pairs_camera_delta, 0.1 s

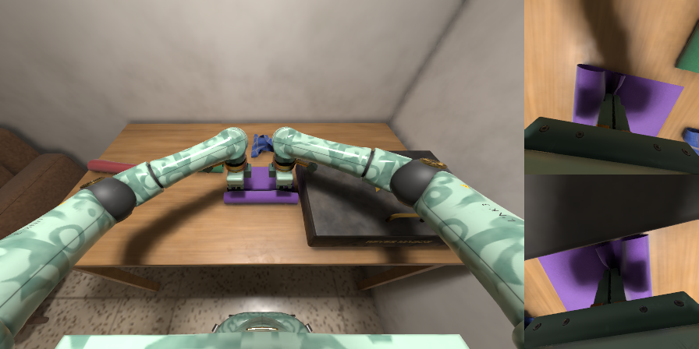R 67 48 627, 0 64 77, 0 77 -64, 2. L -80 49 624, -1 64 77, 0 -77 64, 2. Base. Head 0 50. Camera 530, 0 -64 -77

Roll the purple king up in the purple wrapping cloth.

R: position x=+1 y=+1 z=+2 rotation rx=-0.1 ry=+0.2 rz=-0.1 grip=-2 | L: position x=+0 y=+2 z=+3 rotation rx=-0.2 ry=-0.1 rz=+0.1 grip=-2 | base forward=+0 left=+0 turn_left=+0.0 | head pan=-0.1 tilt=+0.0
